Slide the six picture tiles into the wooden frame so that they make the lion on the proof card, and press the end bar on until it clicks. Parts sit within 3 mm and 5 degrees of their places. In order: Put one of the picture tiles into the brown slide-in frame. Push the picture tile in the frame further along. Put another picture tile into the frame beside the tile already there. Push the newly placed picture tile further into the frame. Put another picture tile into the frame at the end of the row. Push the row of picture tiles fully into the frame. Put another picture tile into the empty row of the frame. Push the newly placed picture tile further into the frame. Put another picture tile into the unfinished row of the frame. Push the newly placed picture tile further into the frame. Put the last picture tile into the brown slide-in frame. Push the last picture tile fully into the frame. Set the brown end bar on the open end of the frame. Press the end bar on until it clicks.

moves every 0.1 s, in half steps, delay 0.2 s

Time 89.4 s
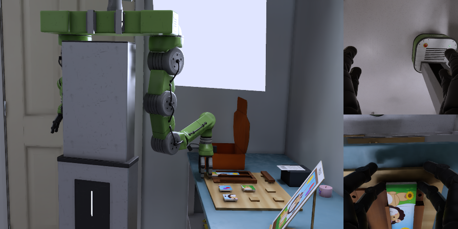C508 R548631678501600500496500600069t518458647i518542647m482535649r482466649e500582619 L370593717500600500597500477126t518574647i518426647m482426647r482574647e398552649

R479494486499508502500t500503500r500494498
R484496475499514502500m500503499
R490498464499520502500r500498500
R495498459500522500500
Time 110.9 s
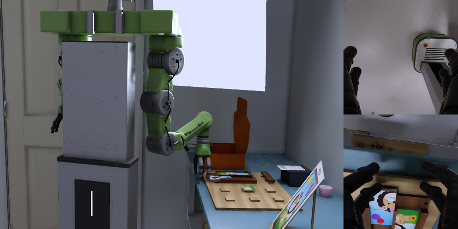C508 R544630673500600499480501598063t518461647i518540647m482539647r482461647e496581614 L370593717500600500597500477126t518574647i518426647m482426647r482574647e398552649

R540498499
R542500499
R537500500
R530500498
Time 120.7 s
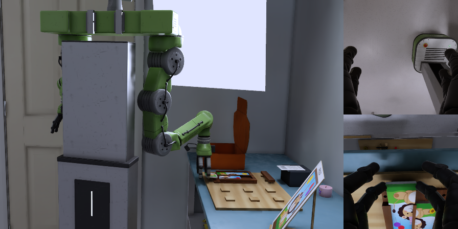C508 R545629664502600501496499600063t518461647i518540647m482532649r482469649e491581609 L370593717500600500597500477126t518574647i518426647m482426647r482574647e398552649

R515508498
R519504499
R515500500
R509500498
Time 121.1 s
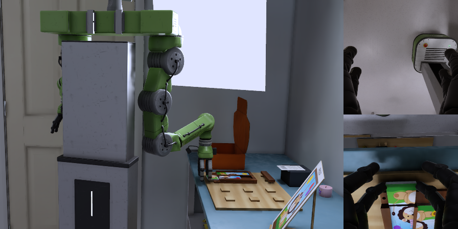C508 R547631664502600501496499600063t518461647i518540647m482532649r482469649e492581611 L370593717500600500597500477126t518574647i518426647m482426647r482574647e398552649

hold
hold
hold
Rm500491499r500509498
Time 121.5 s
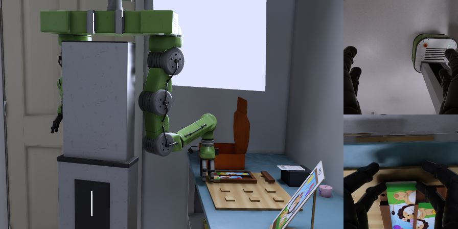C508 R549632664503600501496499600063t518461647i518540647m482532649r482469649e493581611 L370593717500600500597500477126t518574647i518426647m482426647r482574647e398552649

R501498498502500501500m500499500r500501500
R501498498501500502500t500499500i500501500m500501500r500499500
Rt500498500i500502500m500501500r500498500
R494498498t500497500i500503500m500502500r500498500
R488496499499500502500t500497500i500503500r500498500
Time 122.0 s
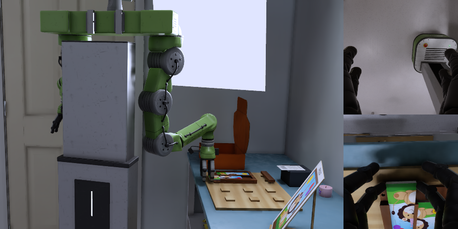C508 R549631664502600501496499600063t518460647i518540647m482534649r482467649e493581612 L370593717500600500597500477126t518574647i518426647m482426647r482574647e398552649

R480494498t500499500i500501500
R477494500498498501500t500502500i500498500m500503499r500497499
R478496510498492501500t500503500i500497500m500506498r500494498
R485496523499486502500m500505498
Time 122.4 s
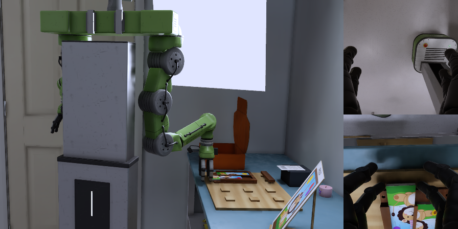C508 R546631664501600501496499600068t518458647i518542647m482535649r482465649e492581610 L370593717500600500597500477126t518574647i518426647m482426647r482574647e398552649

R491498533500480500500m500503499r500497499
R493500538500478500500
R500500529500484500500
R510498515502490501500m500499500
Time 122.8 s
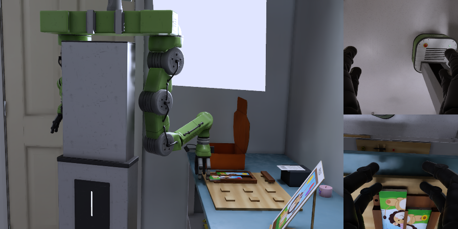C508 R543630670501600500485501599063t518460647i518540647m482540647r482460647e495581612 L370593717500600500597500477126t518574647i518426647m482426647r482574647e398552649

R521498506
R533498501r500501500
R542498499
R544500498
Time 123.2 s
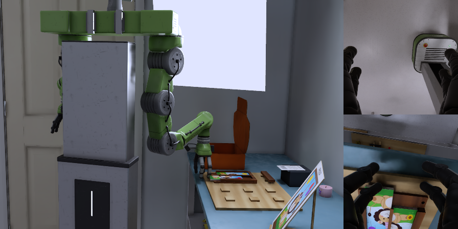C508 R546630673500600500479500598063t518461647i518540647m482539647r482461647e498581616 L370593717500600500597500477126t518574647i518426647m482426647r482574647e398552649

R540500499
R532500499
R519498499500500500500
hold
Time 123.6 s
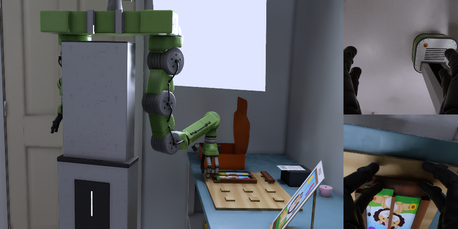C508 R554630673500600500479500598063t518461647i518540647m482539647r482461647e501581620 L370593717500600500597500477126t518574647i518426647m482426647r482574647e398552649

R501500498r500499500
hold
hold
R499492498t500503500i500497500m500497500r500503500
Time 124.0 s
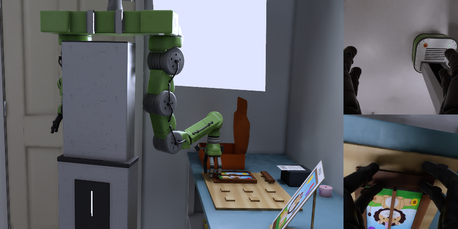C508 R556630673500600500479500598063t518461647i518540647m482539647r482461647e502581620 L370593717500600500597500477126t518574647i518426647m482426647r482574647e398552649

R498486499t500505500i500495500m500495500r500505500
R501476498500496500500t500505500i500495500
R511472497500488500500t500510498i500486497m500486497r500514497
R545474494500470500500t500501500i500498500m500499500r500501500
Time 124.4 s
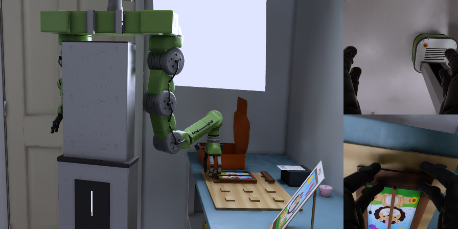C508 R556628674500600500478500598055t518465647i518536647m482535647r482465647e502581620 L370593717500600500597500477126t518574647i518426647m482426647r482574647e398552649

R583484492500450500500m500502500
R610492492500434500500i500505501
R621496491500426500500
R625498492501422498500
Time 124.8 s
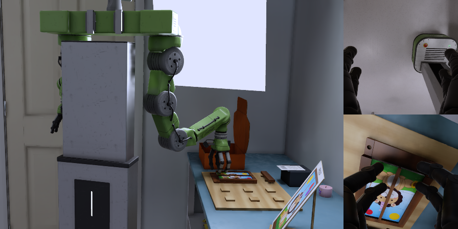C508 R570624673500600500449500586051t518466647i518533647m482533647r482467647e511578627 L370593717500600500597500477126t518574647i518426647m482426647r482574647e398552649

R627498490501422498500
R624496489501422498500
R624496489501422498500
R619496492501426496500
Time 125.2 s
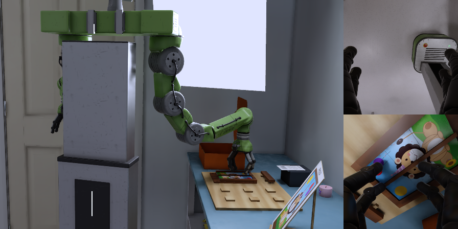C508 R596624671499600500411499546052t518466647i518534647m482534647r482466647e530571634 L371593717500600500597500477126t518574647i518426647m482426647r482574647e398552649

R606498493501434496500
R572498495501454496500
R538496496501474496500
hold
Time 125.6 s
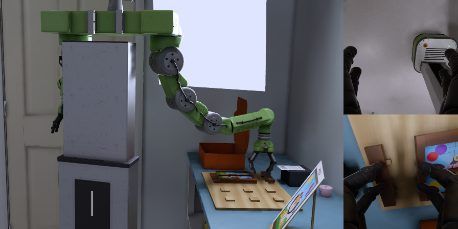C508 R618624670499600499400499502052t518466647i518534647m482534647r482466647e548561639 L371593717500600500597500477126t518574647i518426647m482426647r482574647e398552649

R501496498
hold
hold
hold
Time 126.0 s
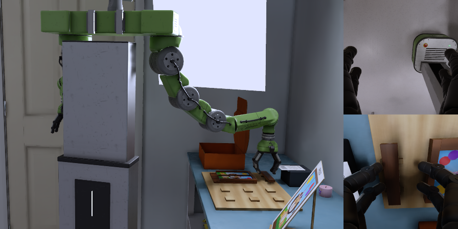C508 R619624670500600500400500498052t518466647i518534647m482534647r482466647e549560639 L370593717500600500597500477126t518574647i518426647m482426647r482574647e398552649

hold
R498498499
R496498501
hold
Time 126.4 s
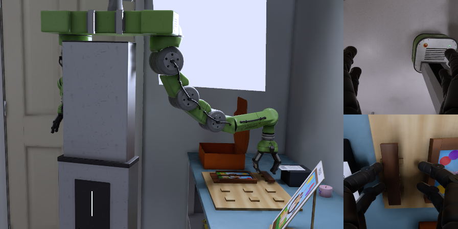C508 R620624670500600500400500498052t518466647i518534647m482534647r482466647e549560639 L371593717500600500597500477126t518574647i518426647m482426647r482574647e398552649

hold
hold
R501498504501500496500
R501500511501498490500
R501508519501498484500
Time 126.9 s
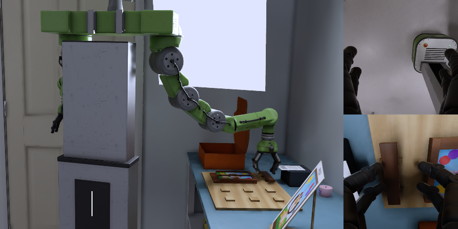C508 R619624670500600500400500498052t518466647i518534647m482534647r482466647e548561639 L371593717500600500597500477126t518574647i518426647m482426647r482574647e398552649

R500520523500498479500
R499526518501500484500
R499528510501500490500
R499518502
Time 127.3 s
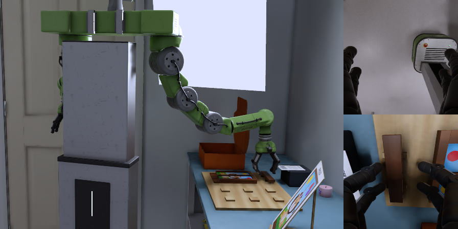C508 R620627674512599500401512496052t518466647i518534647m482534647r482466647e544564639 L371593717500600500597500477126t518574647i518426647m482426647r482574647e398552649

R500510500
R499502498
hold
hold
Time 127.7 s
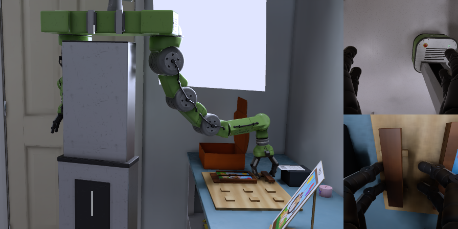C508 R621631675514599500401514497052t518466647i518534647m482534647r482466647e543565639 L371593717500600500597500477126t518574647i518426647m482426647r482574647e398552649

hold
hold
Rt500503500i500497500m500497500r500503500
Rt500509500i500491500m500492500r500509500
Rt500512500i500488500m500488500r500512500
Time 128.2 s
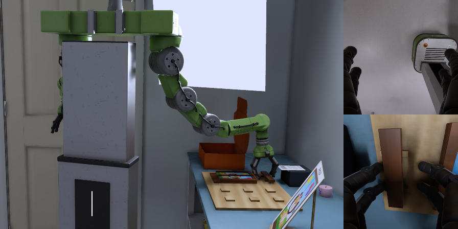C508 R620631675514599500401514497051t518466647i518534647m482534647r482466647e543565639 L371593717500600500597500477126t518574647i518426647m482426647r482574647e398552649

Rt500512500i500488500m500488500r500512500
Rt500512500i500488500m500488500r500512500
Rt500503499i500496499m500496499r500504499
Rt500505498i500491497m500493497r500508497
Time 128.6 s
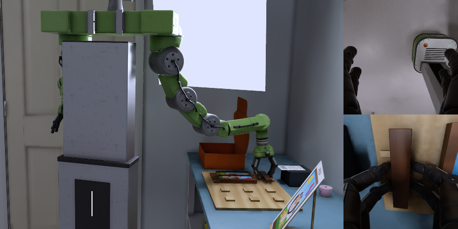C508 R621631675515599500401515497026t518480647i518522647m482521647r482479647e543565639 L371593717500600500597500477126t518574647i518426647m482426647r482574647e398552649

Rt500509496i500485494m500487495r500513495
Rt500510496i500485494m500486495r500514495
R498496499499500502500
R500496500501500504500
R501496498500498506500i500486495
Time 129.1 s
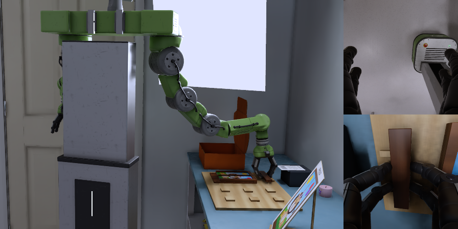C508 R620631675514599500401514497024t518480646i518520646m482520646r482480646e543565640 L371593717500600500597500477126t518574647i518426647m482426647r482574647e398552649

R499496498499498510500
R501494498501500513500
R502492499501500513500
R501494498501500511500
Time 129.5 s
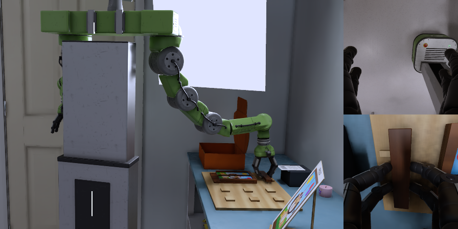C508 R620630675508600500400508496024t518480646i518520646m482520646r482480646e547562641 L371593717500600500597500477126t518574647i518426647m482426647r482574647e398552649

R498494499499500510500
hold
hold
R497498497502500501500
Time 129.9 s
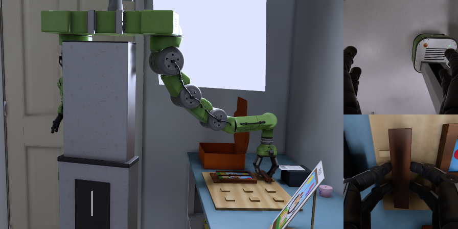C508 R621630675501600500400501496024t518480646i518520646m482520646r482480646e551558642 L371593717500600500597500477126t518574647i518426647m482426647r482574647e398552649

hold
R498498499500500500500
R498498499
hold
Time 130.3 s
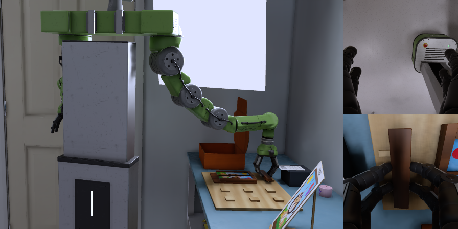C508 R621630675500600501400500496024t518480646i518520646m482520646r482480646e551558642 L371593717500600500597500477126t518574647i518426647m482426647r482574647e398552649

hold
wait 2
R497494497
hold
hold
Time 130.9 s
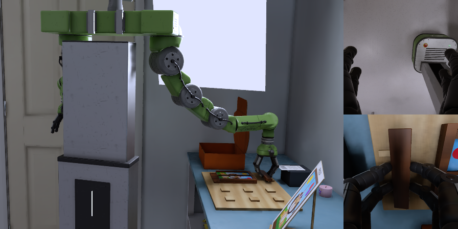C508 R621630675500600500400500496024t518480646i518520646m482520646r482480646e551558642 L371593717500600500597500477126t518574647i518426647m482426647r482574647e398552649

hold
R498492499
R498484499
R492474500
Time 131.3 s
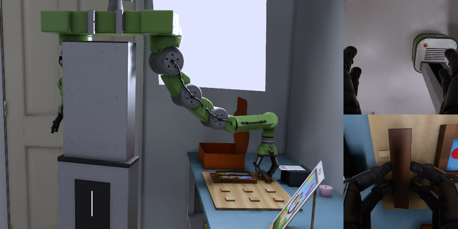C508 R621629675500600500400500496024t518480646i518520646m482520646r482480646e551558642 L371593717500600500597500477126t518574647i518426647m482426647r482574647e398552649

R480470498
R447472495499500496500
R412480496500500494500
R385490494500500494500
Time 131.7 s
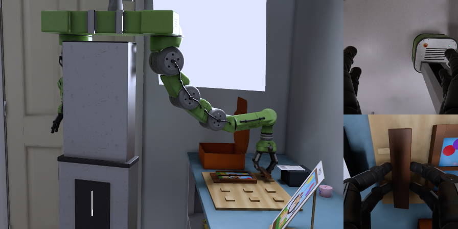C508 R616624675502600500400502496024t518480646i518520646m482520646r482480646e546562640 L371593717500600500597500477126t518574647i518426647m482426647r482574647e398552649

R377496494500500494500
R371502493498500491500
R371502493498500491500
R371502493500500494500
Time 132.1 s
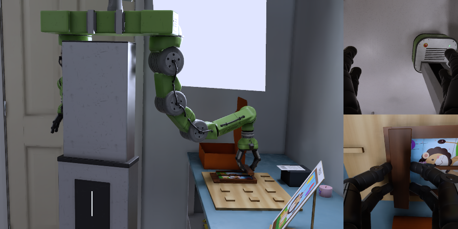C508 R592622674508600500400508496024t518480646i518520646m482520646r482480646e523573632 L370593717500600500597500477126t518574647i518426647m482426647r482574647e398552649

R375502494500500494500
R383504494500500494500
R396510493499500496500
R431516495499500498500
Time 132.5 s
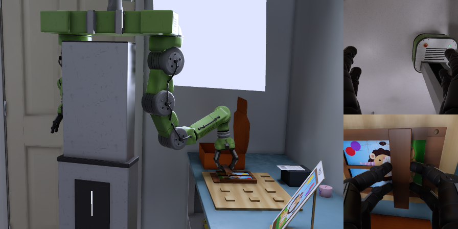C508 R567623672515599500401515496024t518480646i518520646m482520646r482480646e503578621 L370593717500600500597500477126t518574647i518426647m482426647r482574647e398552649

R465518498
R490514499
R498508499
hold
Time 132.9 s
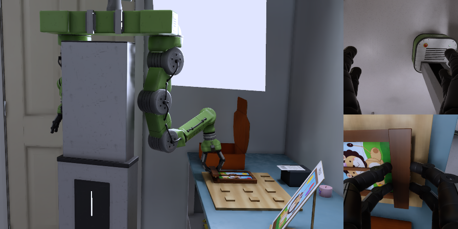C508 R558626672516599500401516496024t518480646i518520646m482520646r482480646e497579616 L370593717500600500597500477126t518574647i518426647m482426647r482574647e398552649

hold
hold
hold
hold
R501500498
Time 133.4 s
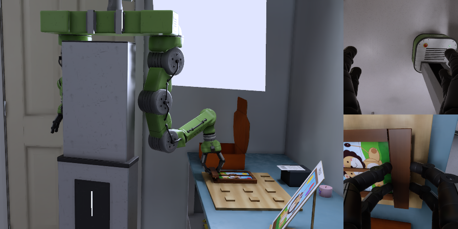C508 R558626672516599500401516496024t518480646i518520646m482520646r482480646e497579616 L370593717500600500597500477126t518574647i518426647m482426647r482574647e398552649

hold
hold
R501500498
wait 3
R501498496
R505500497
R505502497502500501500
R504506499
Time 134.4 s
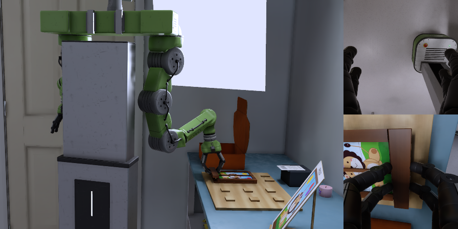C508 R558626672516599500401516496024t518480646i518520646m482520646r482480646e498579616 L370593717500600500597500477126t518574647i518426647m482426647r482574647e398552649

R505506497
R502506499
R501506498
R501504498
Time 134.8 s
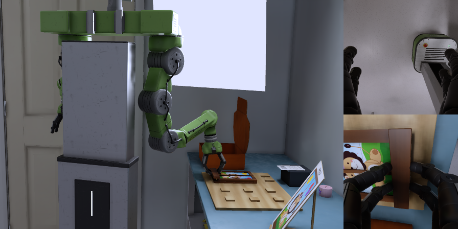C508 R559628672516599500401516496024t518480646i518520646m482520646r482480646e498579616 L370593717500600500597500477126t518574647i518426647m482426647r482574647e398552649

R501502498
hold
hold
hold
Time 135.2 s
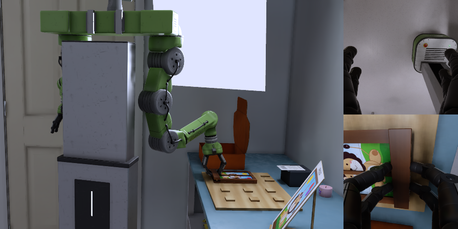C508 R559629672516599500401516496024t518480646i518520646m482520646r482480646e498579616 L370593717500600500597500477126t518574647i518426647m482426647r482574647e398552649

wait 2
R501502498
R501504498499500502500
R501504498
R500502500
hold
R501500498
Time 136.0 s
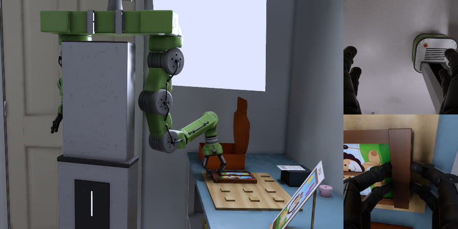C508 R559629672515599500401515496024t518480646i518520646m482520646r482480646e498579616 L370593717500600500597500477126t518574647i518426647m482426647r482574647e398552649

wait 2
Rt500507498i500490497m500491497r500511496
R499498498502500499500t500502499i500496499m500497499r500504499
Rt500499500i500501500m500501500r500499500
R501500498502500501500t500499500i500501500m500501500
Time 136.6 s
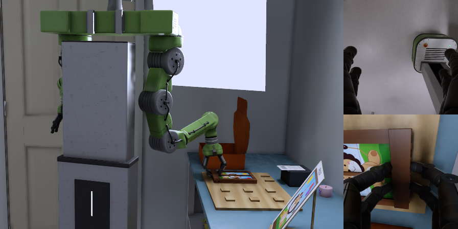C508 R559630672515599500401515496025t518480646i518521646m482520646r482480646e498579616 L370593717500600500597500477126t518574647i518426647m482426647r482574647e398552649

R500498500t500498500i500502500m500502500r500498500
R501496498502500501500t500498500i500502500m500502500r500498500
R501488498t500494500i500505500m500505500r500494500
R499480498t500494500i500506500m500506500r500494500
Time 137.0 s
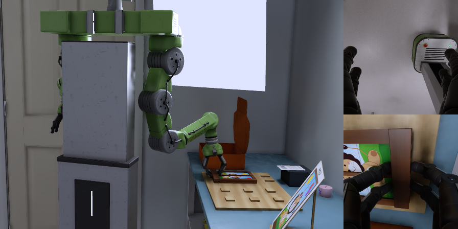C508 R559630672515599501401515496029t518478646i518523647m482523646r482478647e498579616 L370593717500600500597500477126t518574647i518426647m482426647r482574647e398552649

R493480494499500504500r500495500
R486484490500500508500
R478490483498500514500
R472496480497500518500
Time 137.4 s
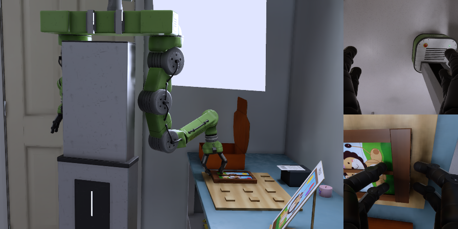C508 R559626671513599502401513496041t518472647i518528647m482528646r482472647e498579616 L370593717500600500597500477126t518574647i518426647m482426647r482574647e398552649

R476498481497500518500
R483500485498500514500
R490500491
hold
